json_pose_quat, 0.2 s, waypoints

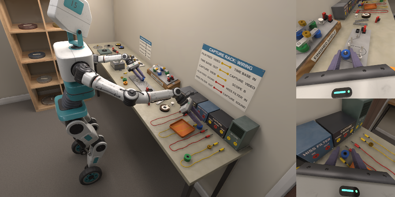R 674 -659 54, 46 -62 -63, -80 -59 0, 50. L 603 38 40, 35 -75 -57, -91 -42 -1, 36. Base. Camera -90 -1221 818, 43 70 -57, 87 -48 7
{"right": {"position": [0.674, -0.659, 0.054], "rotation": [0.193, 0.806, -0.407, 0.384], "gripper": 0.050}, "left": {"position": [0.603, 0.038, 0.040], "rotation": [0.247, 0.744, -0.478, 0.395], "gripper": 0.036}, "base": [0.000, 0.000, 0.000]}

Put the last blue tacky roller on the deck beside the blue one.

{"right": {"position": [0.676, -0.664, 0.034], "rotation": [0.202, 0.800, -0.418, 0.380]}, "left": {"position": [0.603, 0.039, 0.041], "gripper": 0.000}}
